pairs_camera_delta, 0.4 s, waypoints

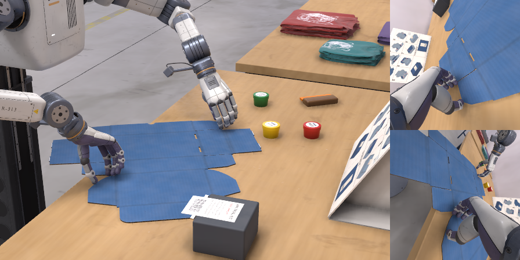R -232 111 1599, 22 96 19, 56 -29 77, 41, tips 15 19 124, 21 74 125, 4 75 125, -12 76 122, -27 78 109. L 72 -28 1910, 26 81 52, -31 -44 84, 40, tips 15 -19 124, 21 -74 125, 4 -75 126, -12 -76 122, -28 -78 109. Base. Camera 1571, 0 -91 -41

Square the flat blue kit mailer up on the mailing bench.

R: position x=-34 y=-7 z=+28 rotation rx=-0.2 ry=-0.8 rz=+0.7 grip=+2 thumb thumb_x=+0 thumb_y=+0 thumb_z=+0 index index_x=+2 index_y=+2 index_z=+1 middle middle_x=+0 middle_y=+0 middle_z=+1 ring ring_x=+0 ring_y=+1 ring_z=+0 little little_x=+0 little_y=+0 little_z=+0 | L: position x=+31 y=+31 z=-56 rotation rx=+0.5 ry=-7.2 rz=-3.4 grip=+6 thumb thumb_x=+0 thumb_y=+0 thumb_z=+0 index index_x=+1 index_y=-13 index_z=+0 middle middle_x=+0 middle_y=-1 middle_z=-1 little little_x=+0 little_y=+0 little_z=+0 | base forward=+0 left=+0 turn_left=+0.0
